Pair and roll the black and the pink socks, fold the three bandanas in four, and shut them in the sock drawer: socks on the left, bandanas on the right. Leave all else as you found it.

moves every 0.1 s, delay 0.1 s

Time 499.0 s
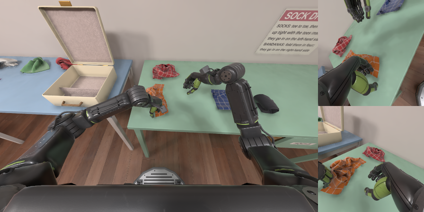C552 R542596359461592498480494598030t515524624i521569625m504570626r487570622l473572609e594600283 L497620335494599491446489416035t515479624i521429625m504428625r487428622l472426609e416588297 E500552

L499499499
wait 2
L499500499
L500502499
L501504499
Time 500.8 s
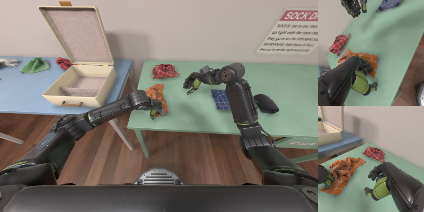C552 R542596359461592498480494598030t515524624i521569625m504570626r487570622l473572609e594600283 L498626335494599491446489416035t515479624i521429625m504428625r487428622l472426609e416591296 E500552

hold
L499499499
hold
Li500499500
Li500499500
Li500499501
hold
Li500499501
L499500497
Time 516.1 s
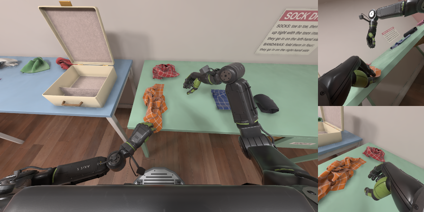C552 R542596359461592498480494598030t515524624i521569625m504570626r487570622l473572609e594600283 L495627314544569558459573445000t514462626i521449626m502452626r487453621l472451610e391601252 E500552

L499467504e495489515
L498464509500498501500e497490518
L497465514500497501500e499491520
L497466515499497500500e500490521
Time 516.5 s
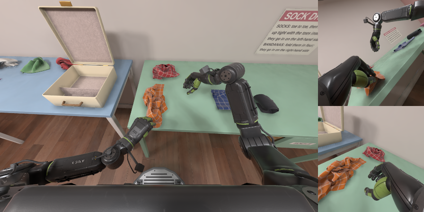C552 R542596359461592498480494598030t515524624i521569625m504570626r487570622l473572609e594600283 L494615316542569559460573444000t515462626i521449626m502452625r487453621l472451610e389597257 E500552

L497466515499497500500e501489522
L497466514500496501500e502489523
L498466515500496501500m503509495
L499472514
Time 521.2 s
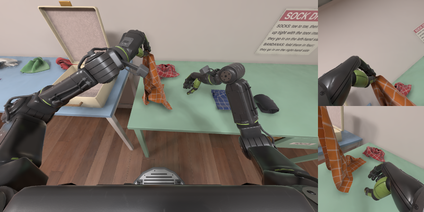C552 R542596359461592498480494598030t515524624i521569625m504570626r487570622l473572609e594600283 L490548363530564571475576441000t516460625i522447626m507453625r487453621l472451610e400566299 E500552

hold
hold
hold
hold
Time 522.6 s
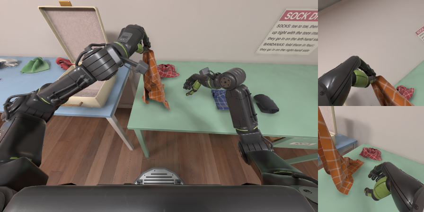C552 R540596356454589505496492600033t515523624i521571625m504571626r487571622l473573609e594603279 L490543363530562572476579443000t516460625i522447626m507453625r487453621l472451610e401565299 E500552

R497497491501513508500 L500484498503500498500
R496498491501513507500t500498500i500501500m500502500r500502500l500502500 L500484498504500499500
R496498490501513507500i500501500 L499484499504500499500e501492502
R496498490501513507500t500498500i500502500m500502500l500502500 L500484499503500499500
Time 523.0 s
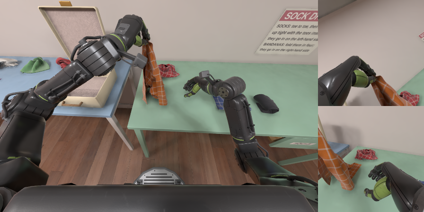C552 R539595353446583517517491598037t515521624i521573625m504573626r488573622l473575609e591609273 L490536363532557575478582447000t516460625i522447626m507453625r487453621l472451610e401563300 E500552

R497498490501513507500 L500484498503500499500
R497498490501512507500t501498500i500502500r500501500 L500483498503500499500
R496498490501512507500l500501500 L499483498503500499500
R496498491501513507500t500498500i500501500m500501500r500502500l500502500 L500484498503500498500
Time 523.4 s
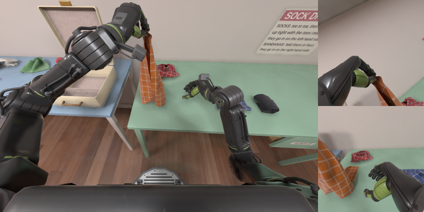C552 R537594349442576529536492593040t515519624i521575625m504575626r488575622l473577609e586614268 L490529363533554578479584451000t516460625i522447626m507453625r487453621l472451610e402560301 E500552

R495498490501513507500i500501500 L500485499503500498500
R495498490501513507500t500498500i500502500m500502500r500502499l500502500 L500484499503500499500
R496498490501513507500 L499484498503500499500
R497498491500512507500 L500485498503500499500
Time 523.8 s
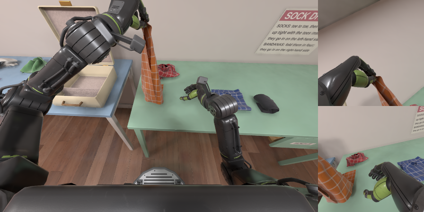C552 R535593346441569542555496583044t515518624i521576625m504576626r488576622l473579609e578619263 L490522363534550580481587454000t516460625i522447626m507453625r487453621l472451610e403558302 E500552

R497498493500510506500t500499500r500501500e489504494 L500488498503500499500
R498499495500506504500e498501496 L500491499
R499499497501503501500e501500499 L500495499
Re501500500
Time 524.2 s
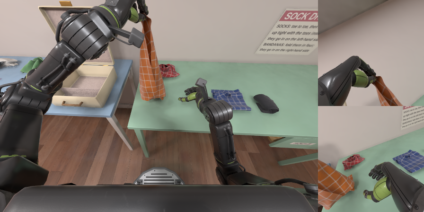C552 R534593344442564550565500576045t515517624i521577625m504577626r488577621l473579609e573621260 L490518363534547581482588457000t516460625i522447626m507453625r487453621l472451610e404557303 E500552

R500499499500500500500
hold
hold
hold
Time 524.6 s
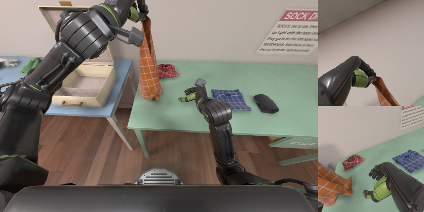C552 R534593344442564550566500575045t515517624i521577625m504577626r488577621l473579609e573621260 L490518363534547581482588457000t516460625i522447626m507453625r487453621l472451610e404557303 E500552

hold
hold
hold
hold
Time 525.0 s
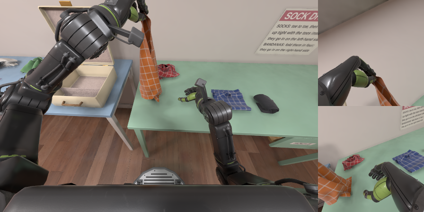C552 R534593344442564550566500576045t515517624i521577625m504577626r488577621l473579609e573621260 L490518363534547581482588457000t516460625i522447626m507453625r487453621l472451610e404557303 E500552

hold
hold
hold
hold
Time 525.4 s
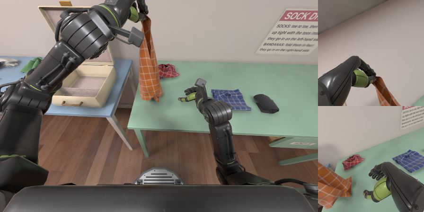C552 R534593344442564550566500576045t515517624i521577625m504577626r488577621l473579609e573621260 L490518363534547581482588457000t516460625i522447626m507453625r487453621l472451610e403557303 E500552

hold
hold
hold
hold
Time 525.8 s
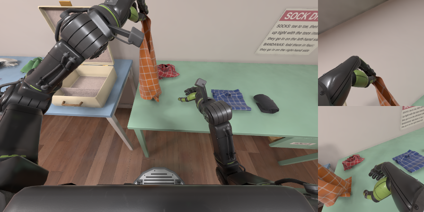C552 R534593344442564550566500576045t515517624i521577625m504577626r488577621l473579609e573621260 L490518363534547581482588457000t516460625i522447626m507453625r487453621l472451610e403557303 E500552

hold
hold
hold
hold
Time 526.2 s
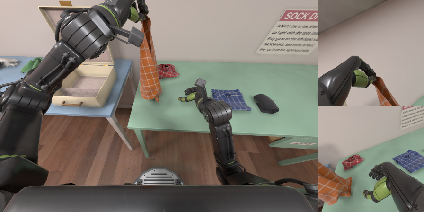C552 R534593344442564550566500576045t515517624i521577625m504577626r488577621l473579609e573621260 L490518363534547581482588457000t516460625i522447626m507453625r487453621l472451610e403557303 E500552

hold
hold
hold
hold
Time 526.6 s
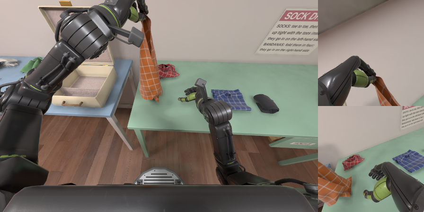C552 R534593344442564550566500576045t515517624i521577625m504577626r488577621l473579609e573621260 L490518363534547581482588457000t516460625i522447626m507453625r487453621l472451610e403557303 E500552

hold
hold
hold
hold
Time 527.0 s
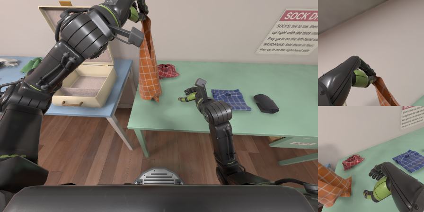C552 R534593344442564550566500576045t515517624i521577625m504577626r488577621l473579609e573621260 L490518363534547581482588457000t516460625i522447626m507453625r487453621l472451610e403557303 E500552

hold
hold
hold
hold
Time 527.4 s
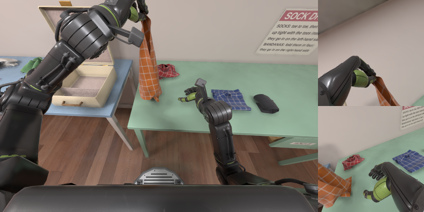C552 R534593344442564550566500576045t515517624i521577625m504577626r488577621l473579609e573621260 L490518363534547581482588457000t516460625i522447626m507453625r487453621l472451610e403557303 E500552

hold
hold
hold
hold
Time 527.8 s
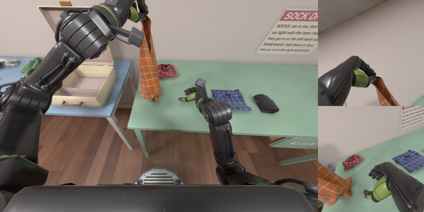C552 R534593344442564550566500576045t515517624i521577625m504577626r488577621l473579609e573621260 L490518363534547581482588457000t516460625i522447626m507453625r487453621l472451610e403557303 E500552

hold
hold
hold
hold
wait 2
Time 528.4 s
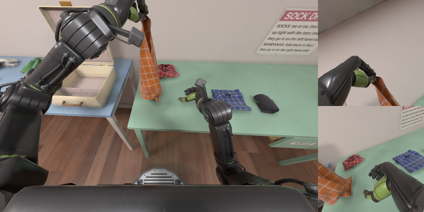C552 R534593344442564550566500576045t515517624i521577625m504577626r488577621l473579609e573621260 L490518363534547581482588457000t516460625i522447626m507453625r487453621l472451610e403557303 E500552

hold
hold
hold
hold
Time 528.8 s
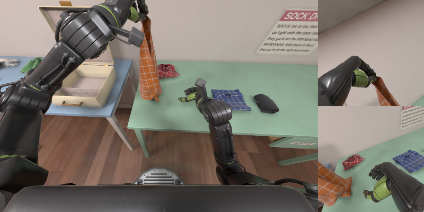C552 R534593344442564550566500576045t515517624i521577625m504577626r488577621l473579609e573621260 L490518363534547581482588457000t516460625i522447626m507453625r487453621l472451610e403557303 E500552

hold
hold
hold
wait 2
R499498501500497500500
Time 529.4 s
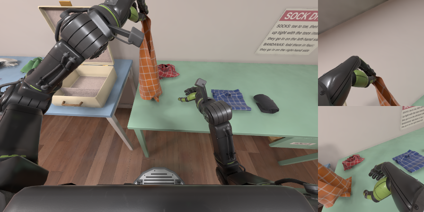C552 R534593344442564550566500576045t515517624i521577625m504577626r488577621l473579609e573621260 L490518363534547581482588457000t516460625i522447626m507453625r487453621l472451610e403557303 E500552

R497498502500494500500
R495499505500489500500
R493499508500486500500t500501500i500499500r500499500
R492498508500484500500
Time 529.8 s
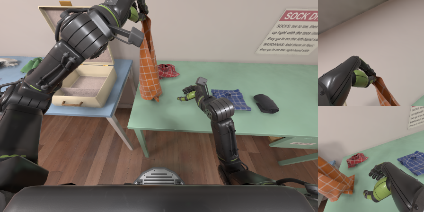C552 R532592346437565543556500583045t515517624i521577625m504577626r488578621l473579609e575620261 L490518363534547581482588457000t516460625i522447626m507453625r487453621l472451610e404557303 E500552

R492498508500484500500l500499500
R492498508500484501500
R492498508501484501500m500499500
R492498508501484500500
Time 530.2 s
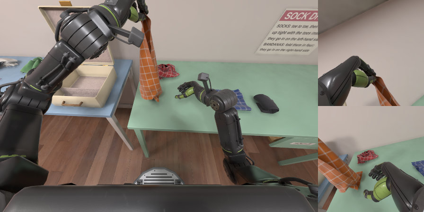C552 R528592349428564526534501594044t515517624i521576625m504577626r488577621l473579609e580617266 L490518363534547581482588457000t516460625i522447626m507453625r487453621l472451610e403557303 E500552

R492498509500484500500t500501500i500499500
R492498509500484500500
R491498509500484500500
R491498508500484500500
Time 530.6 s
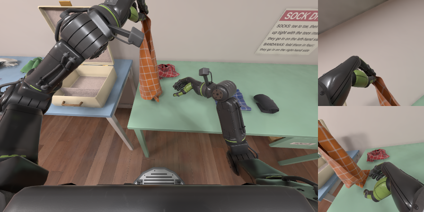C552 R524592353424564507510500600043t515518624i521575625m504576626r488577621l473578609e584613272 L490518363534547581482588457000t516460625i522447626m507453625r487453621l472451610e403557303 E500552

R491498508500484500500t500501500i500499500m500499500r500499500l500499500
R491498508500484500500
R491498508500484501500
R491498509501484501500
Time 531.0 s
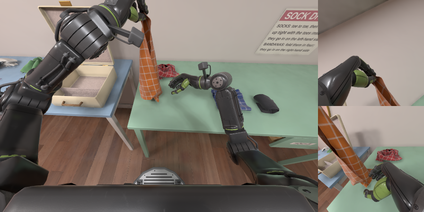C552 R520591356424564488485501599041t515519624i521575625m504575626r488576621l472578609e585607280 L490518363534547581482588457000t516460625i522447626m507453625r487453621l472451610e403556303 E500552

R491498508501485500500
R492498506500489500500
R495498503500493500500
R498498501500496500500
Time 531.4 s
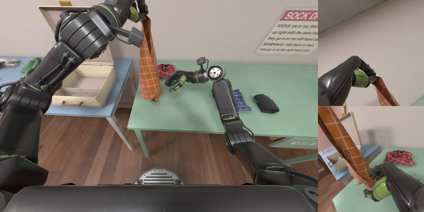C552 R517591359428564473466500594041t515519624i521574625m504575626r488576621l472578609e582602288 L490518363534547581482588457000t516460625i522447626m507453625r487453621l472451610e403556303 E500552

hold
hold
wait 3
R501500499
hold
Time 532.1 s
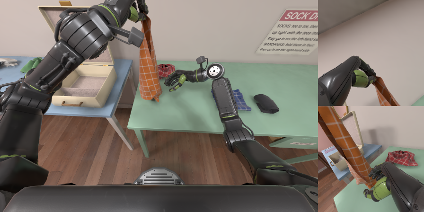C552 R516591359428564472463500593041t515519624i521574625m504575626r488576621l472578609e581601289 L490518363534547581482588457000t516460625i522447626m507453625r487453621l472451610e403556303 E500552

hold
hold
R498500499
R495500498500499500500
R491501497500498499500
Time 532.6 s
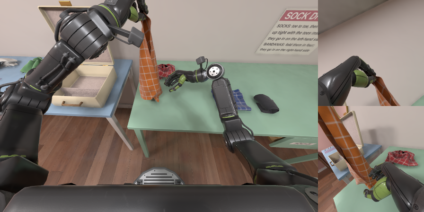C552 R516591359428564471463500593041t515519624i521574625m504575626r488576621l472578609e581601289 L490518363534547581482588457000t516460625i522447626m507453625r487453621l472451610e403556303 E500552

R489502497501497499500
R488502496501497500500
R488502496500497500500
R488503495500498500500
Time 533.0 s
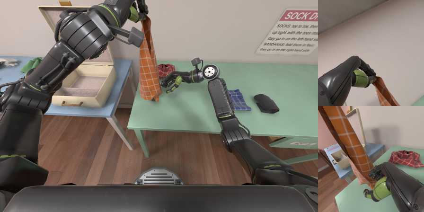C552 R511593358430564469459500591041t515519624i521574625m504575626r488576621l472578609e579602290 L490518363534547581482588457000t516460625i522447626m507453625r487453621l472451610e403556303 E500552

R489503495
R489504494
R489504494r500499500l500499500
R490506494
